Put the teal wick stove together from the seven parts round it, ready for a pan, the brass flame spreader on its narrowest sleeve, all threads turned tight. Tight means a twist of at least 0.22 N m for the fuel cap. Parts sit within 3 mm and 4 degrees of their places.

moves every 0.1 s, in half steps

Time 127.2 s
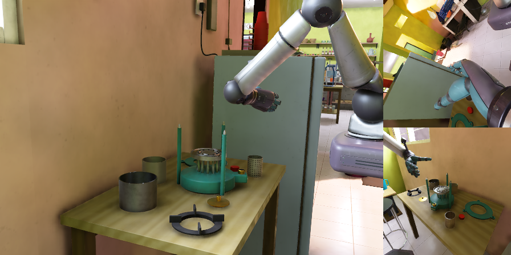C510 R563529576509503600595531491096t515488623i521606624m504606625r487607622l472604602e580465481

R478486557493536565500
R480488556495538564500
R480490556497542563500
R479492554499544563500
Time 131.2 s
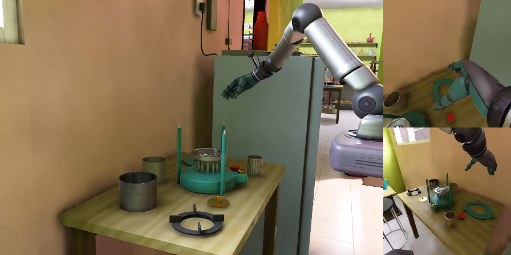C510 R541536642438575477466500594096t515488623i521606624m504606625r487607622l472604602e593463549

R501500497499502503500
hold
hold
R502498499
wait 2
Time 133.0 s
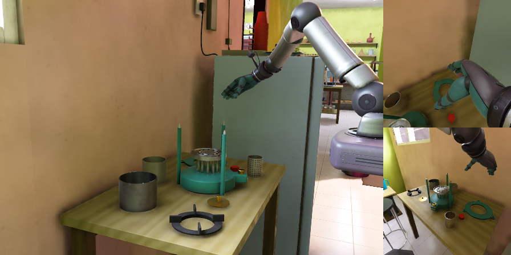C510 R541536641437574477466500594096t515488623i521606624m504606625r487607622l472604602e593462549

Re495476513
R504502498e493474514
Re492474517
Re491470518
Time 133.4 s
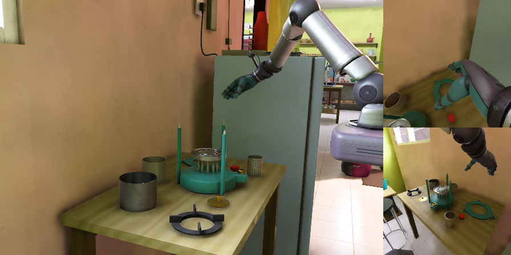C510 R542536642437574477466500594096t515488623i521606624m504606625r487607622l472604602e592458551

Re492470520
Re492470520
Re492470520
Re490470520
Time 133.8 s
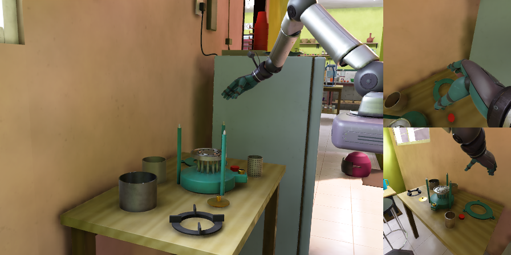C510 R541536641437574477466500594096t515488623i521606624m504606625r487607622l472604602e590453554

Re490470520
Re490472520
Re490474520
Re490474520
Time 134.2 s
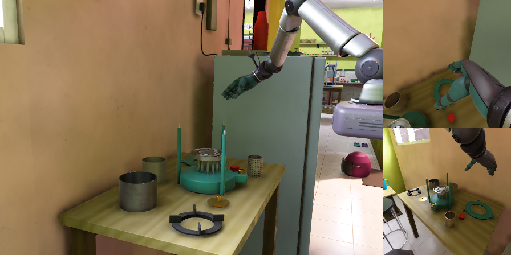C510 R541536641437574477466500594096t515488623i521606624m504606625r487607622l472604602e589448558

R501498497e491474522
Re492474521
Re493478519
R502498499e493484514
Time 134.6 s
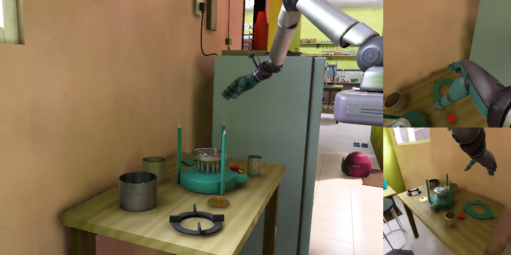C510 R541536641437574477466500594096t515488623i521606624m504606625r487607622l472604602e587443561

Re494486512
hold
R501496497e496492506
Re497494504
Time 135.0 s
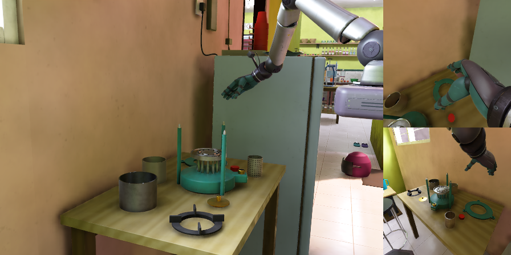C510 R541536642437574477466500594096t515488623i521606624m504606625r487607622l472604602e587441563

hold
hold
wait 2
R504498498
R507498497 B502500500
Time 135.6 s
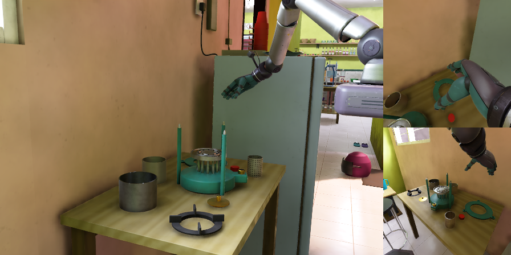C510 R541536641437574477466500594096t515488623i521606624m504606625r487607622l472604602e587441563

R510498493 B504500500
R512498492 B506500500
R515498490 B507500500
R519496489 B509501500
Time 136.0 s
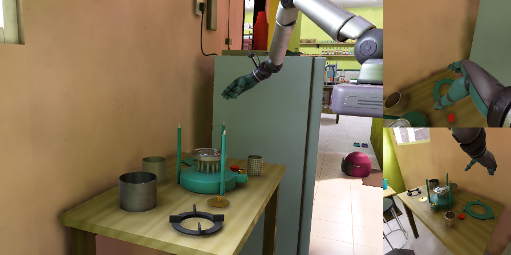C510 R541536642437574477466500594096t515488623i521606624m504606625r487607622l472604602e585440564

R524496486 B511501500
R526498485 B512501500
R528498484 B513500500
R533500482 B514500500
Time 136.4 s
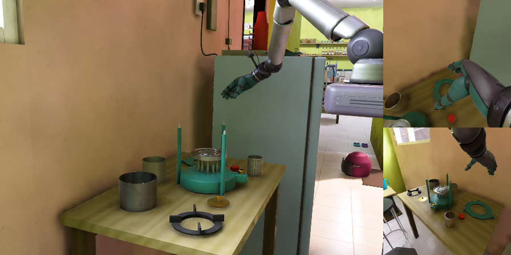C510 R541536642437574477466500594096t515488623i521606624m504606625r487607622l472604602e582438566

R535498481 B515500500
R536498478 B516501500
R536498478 B517501500
R538498478 B517501500
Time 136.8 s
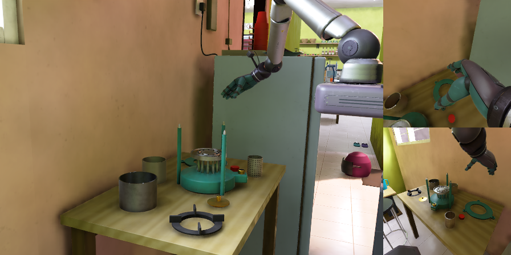C510 R541536642437574477466500594096t515488623i521606624m504606625r487607622l472604602e579436569

R538500478 B517501500
R539498479 B517501500
R538498478 B517500500
R536498478 B516500500
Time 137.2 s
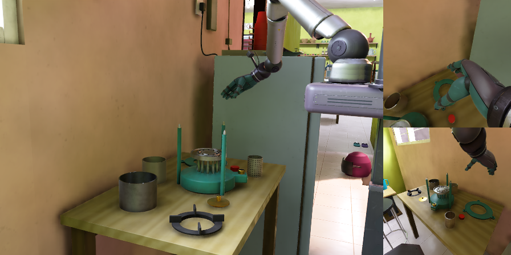C510 R541536642437574477466500594096t515488623i521606624m504606625r487607622l472604602e575434572

R536498478e505494497 B515500500
R534498479 B515501500
R531498481 B514501500
R530498484 B513501500
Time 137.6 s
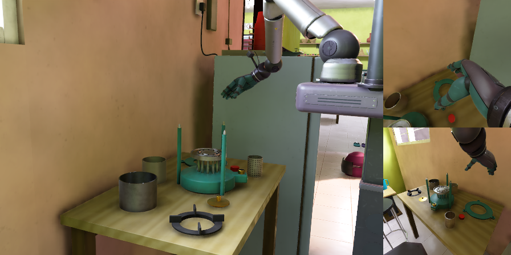C510 R541536642437574477466500594096t515488623i521606624m504606625r487607622l472604602e570432574

R528498484 B511500500
R526498485 B510500500
R521500488 B508500500
R517498490 B507500500
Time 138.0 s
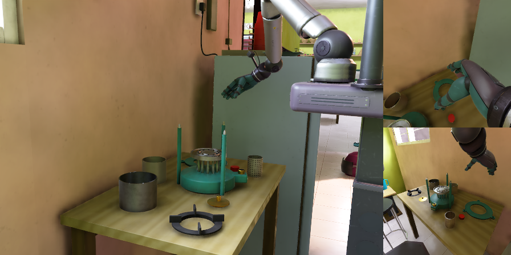C510 R541536642437574477466500594096t515488623i521606624m504606625r487607622l472604602e568431576

R514498491 B505500500
R510498493 B504500500
hold
hold
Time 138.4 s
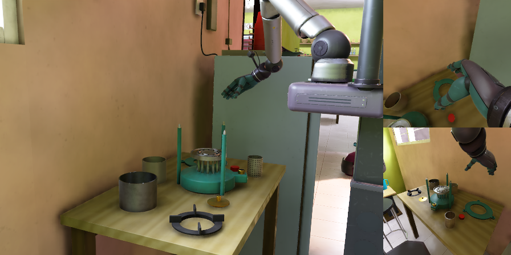C510 R541536642437574477466500594096t515488623i521606624m504606625r487607622l472604602e567431577

hold
Ri500501500
Rt500495498i500507497m500503498r500501499
Rt499487494i500516492m500511494r500507496l500503498
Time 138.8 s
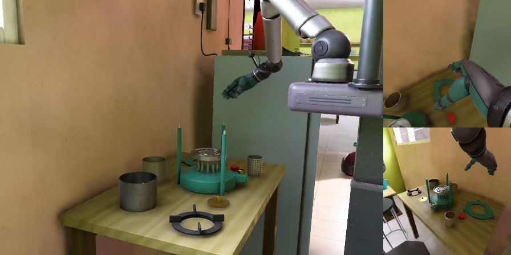C510 R541536642437574477466500594096t515486622i521608623m504608624r487607621l472604602e567431577

Rt498481488i500519488m500515490r500512493l500507495
Rt499482487i500518487m500520486r500519487l498515487
Rt500488489i500512489m500514489r500514490l498517484
Rt501494494i500506493m500509493r500508493
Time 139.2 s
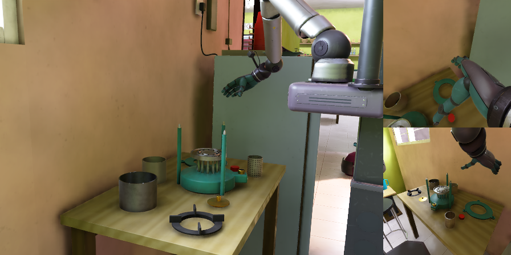C510 R541536642437574477466500594096t514465608i521629609m504629610r487626609l471618591e567431577

Rt501497497m500503497r500506495
Rl498505494
Rl499504496
R506506495496502497500r500501499l499504496
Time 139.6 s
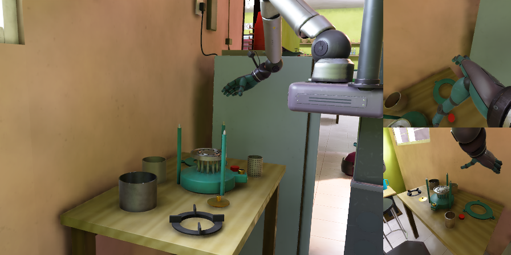C510 R541536642437574477466500594096t515463607i521629607m504630608r487631605l470624585e567431577

R513520490492504493500
R525542482485508487500e499506507
R538562473475512481500e502510513
R556582464469518473500e503514516
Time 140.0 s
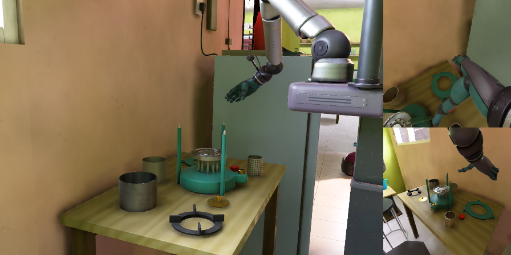C510 R546544638442576472471512595096t515463607i521629607m504630608r487631605l470624585e567432578

R572598455463522464500e501518517
R589608445462526456500e500520520
R605614437460530448500e501522521
R623616428464534442500e500526524
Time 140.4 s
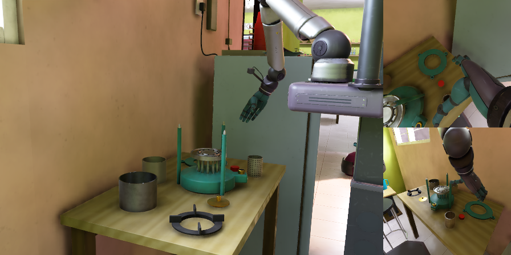C510 R561562629457582462493539592096t515463606i521629607m504630608r487631605l470624585e568435582

R639610425467536436500e501528526
R649600427476536432500e502532528
R655586431484534430500e503534530
R656572442498530430500e503538530
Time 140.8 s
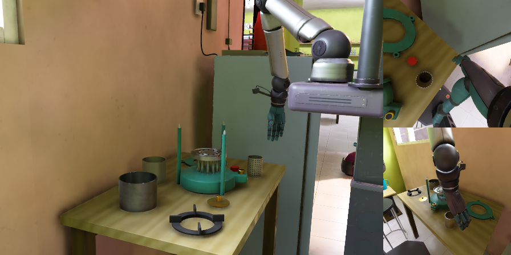C510 R587580617481588457529547583096t515463606i521629607m504630608r487631605l470624585e569440587

R650556453509524434500e503540530
R636544469520516440500e503544530
R614532484531510450500e504546531
R584522500540502463500e506546531
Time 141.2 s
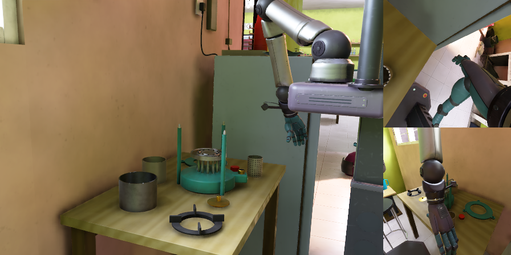C510 R611587612509594468550524583096t515463606i521629607m504630608r487631605l470624585e570447592

R552516511547494478500e507546530
R519512517548490495500e511546528
R488510517549486510500e513544527
R459506515548484526500e515542526
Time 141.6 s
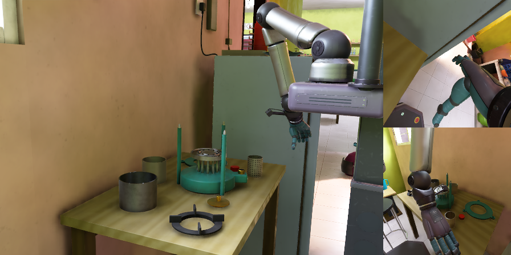C510 R614590616513599496545498589096t515463606i521629607m504630608r487631605l470624585e572454597

R433504508545482539500e516542525
R417500497538484548500e517540523
R405494487531486556500e516538519
R403488477525488561500e518532520
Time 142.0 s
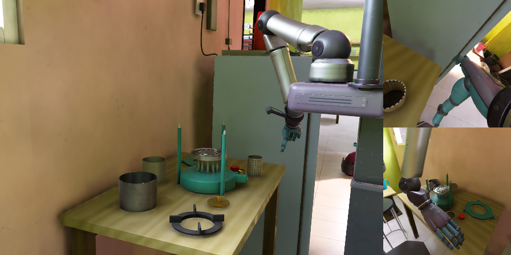C510 R599590617485597517539490592096t515463606i521629607m504630608r487631605l470624585e574461600

R407482471518490562500e519534517
R415478470515492559500e517530516
R426474469510492553500e515524513
R438474472506494546500e511520510
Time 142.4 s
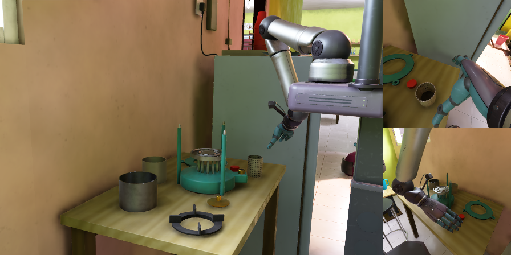C510 R583586613454586523537495593096t515463606i521629607m504630608r487631605l470624585e576466603

R451478477503496539500e511516508
R466484481500498529500e507512506
R481490487500498518500e504508503
hold
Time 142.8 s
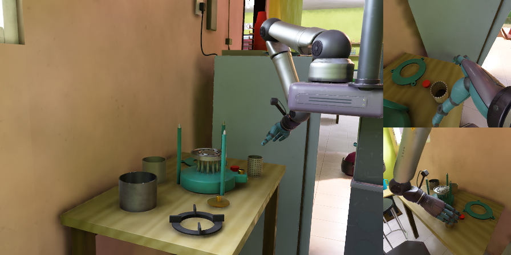C510 R576583610440577523536500593096t515463606i521629607m504630608r487631605l470624585e578468604

hold
hold
R496514500500506500500t500503503i500497503m500496503r500496503l501496504
R487530500500510500500t500510509i500488510m500488510r500488510l502489511
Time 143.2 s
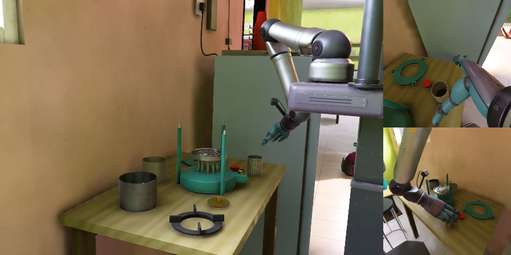C510 R576584610440577523537500593096t515465608i521628609m504628610r487629606l471621588e578468604

R479548501500518500500t500512509m500488510r500488510l502489511
R475560503502524499500t500511507i500487509m500488509r500488509l501488510
R474566506502524499500t500508504i500487508m500487508r500487508l500489508
R475566508502520499500i500488507m500488507r500487507
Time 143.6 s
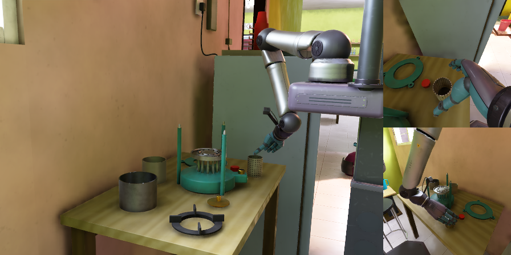C510 R572594611444577531548500588096t515478617i521611621m504612622r487612619l472605602e575477605

R479558508t500504502i500489505m500488504r500488504
R484546508t500504503i500488503m500488502r500489502
R489532505t500507504m500496500r500494500
R491522504t500507504m500495500r500496500
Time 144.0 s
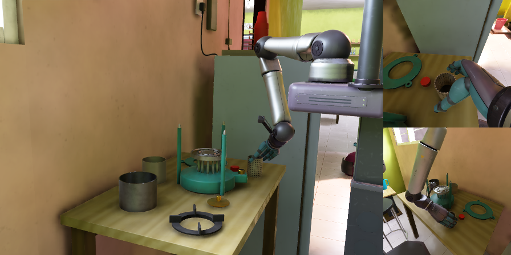C510 R569602612445577533551499586096t515484621i521598625m504601625r487600622l472602604e573485605

R496514502t500512504l500503498
R498508501t500505501i500497500m500498500
Rt500518504i500489502m500494501
Rt500507502i500498501m500498501l500495503
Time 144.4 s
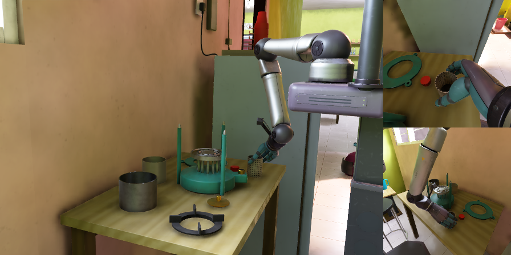C510 R568603613445577533551499586081t515498625i521591626m504596626r487599622l472605602e573487605

Rt500501500i500504500m500501500l500493504
Rl500495503
hold
hold
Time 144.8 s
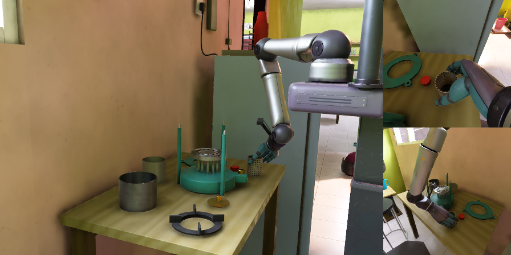C510 R568603613445577533551499586087t515496625i521598626m504598625r487599622l472599605e573487605

Rt500504500i500497500m500495500r500495500l500496502
hold
Rt500504500i500497500m500495500r500495500l500496502
Rt500504500i500497500m500495500r500495500l501496502
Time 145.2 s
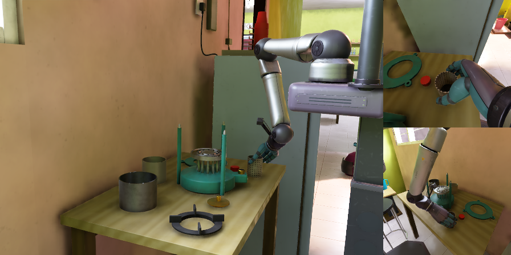C510 R568603613445577533551499586078t515500625i521594626m504593625r488593622l472594607e573487605

Rt500504500i500497500m500495500r500495500l501496502
Rt500504500i500497500m500495500r500495500l500496501
Rt500504500i500497500m500495500r500495500l500496501
Rt500504500i500497500m500495500r500495500l500496500
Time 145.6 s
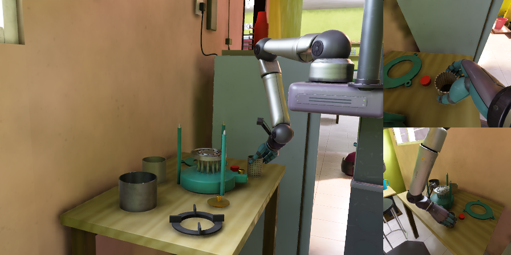C510 R568603613445577533551499586068t515505625i521590626m504586625r488587621l473586610e573487605

Ri500497500m500495500r500495500l499499499
Rt500504500i500497500m500495500r500495500l499501499
Rt500499500i500497500m500499500r500495500l499503498
Ri500497500r500495500l499503498
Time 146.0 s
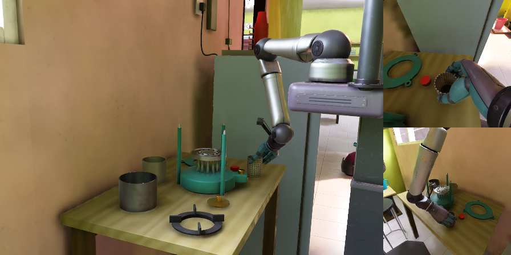C510 R568603613445577533551499586064t515506625i521586626m504584626r488580622l473583611e573487605

Ri500497500r500495500l499503498
Ri500497500r500495500l499508498
Ri500497500r500495500
Ri500496500r500501500
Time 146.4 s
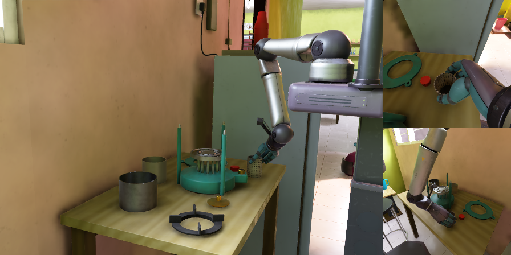C510 R568603613445577533551499586064t515504625i521583626m504583625r487576622l472589609e573487605

Ri500496500
Rt500501500i500496500
Ri500499500
Rt501518499i500492499m500495499r500498500l500499500
Rt502537495i500483497m500490498r500496499
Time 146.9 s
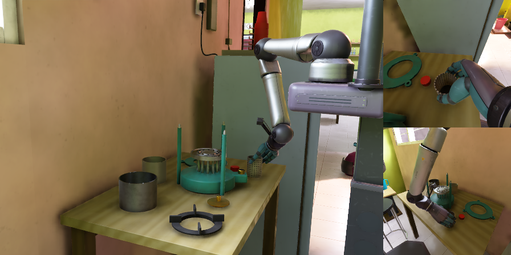C510 R568603613445577533551499586059t515507625i521580626m504582625r487578622l472589609e573487605

Rt504550487i500474494m500487497r500494499l500497501
R502490499t503547488r500493499l500497501
R501474497t503548486i499471493m500484497
R502460495r501493499l500499500
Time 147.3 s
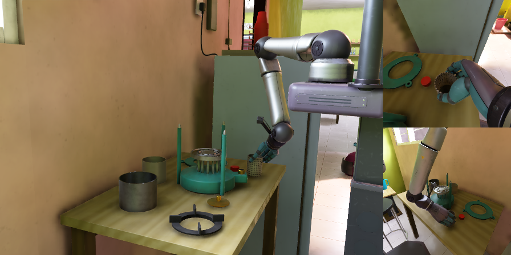C510 R568601613445577533551499586057t516509625i521580626m504582625r487577621l472586610e573486605

R505454487
R504450476500498500500
R502442462500494500500
R489430448501488502500
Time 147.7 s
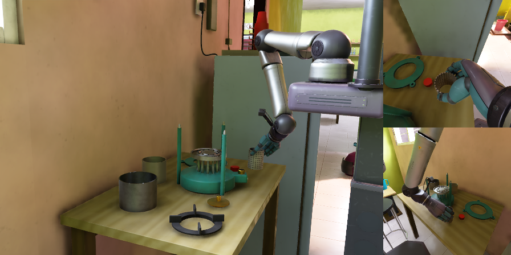C510 R569592608445577532549499587057t516509625i521580626m503581625r487577621l472587610e573479604

R474422435501482502500t502548486l500499500
R455418428501478502500
R441418426500476500500
R430422427500476500500
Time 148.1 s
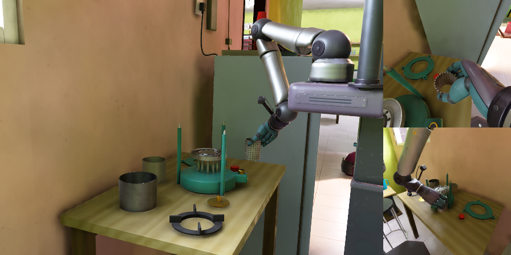C510 R561579597441577525539499592057t516509625i521580626m503581625r487577621l472586610e568469600

R423428430500474500500
R415434432501474502500
R407440435501474502500
R403446440500474500500t501548486m501484497l500499500
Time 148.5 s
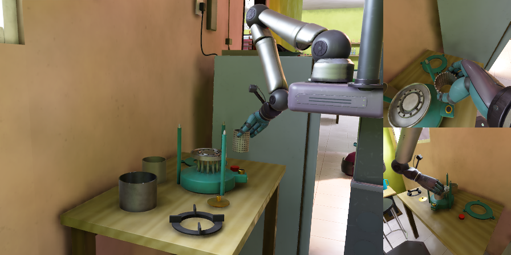C510 R546568585438577516525499597057t516509625i521580626m503581625r487577621l472586610e561457592

R396452445498474501500
R393462451498474501500
R390472459498476501500
R395488475500478500500
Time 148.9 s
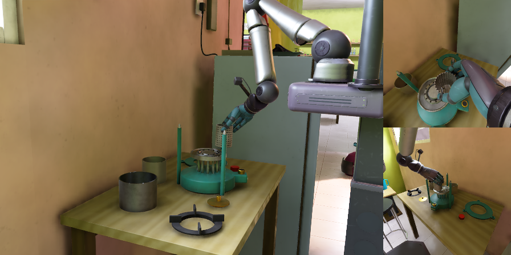C510 R527562577436577507510500599057t516509625i521580626m504582625r487577621l472585610e556446582

R408502493500482500500
R432514506500486500500
R458518513501490502500
R480516514
